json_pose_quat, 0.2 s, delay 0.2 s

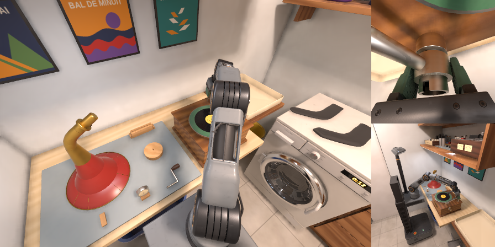R 555 -396 213, 36 -12 -92, 28 96 -1, 56. Base. Camera 9 124 714, 59 -36 -72, -52 -85 0
{"arm": {"position": [0.555, -0.396, 0.213], "rotation": [0.191, 0.138, 0.971, -0.034], "gripper": 0.056}, "base": [0.000, 0.000, 0.000]}

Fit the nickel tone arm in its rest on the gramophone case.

{"arm": {"position": [0.555, -0.396, 0.204], "rotation": [0.189, 0.138, 0.972, -0.035], "gripper": 0.046}}
